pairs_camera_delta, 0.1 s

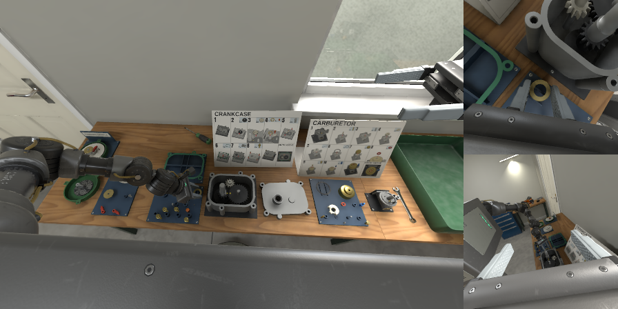R 309 -115 321, -96 1 28, 18 -77 61, 110. L -155 167 758, 43 35 83, 38 77 -52, 38. Base. Head 3 56. Camera 750, 0 -56 -83

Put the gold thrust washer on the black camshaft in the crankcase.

R: position x=+0 y=+0 z=+0 | L: position x=+0 y=-19 z=-28 rotation rx=+0.0 ry=+0.0 rz=+0.0 grip=-5 | base forward=+0 left=+0 turn_left=+0.0 | head pan=-0.1 tilt=-0.1
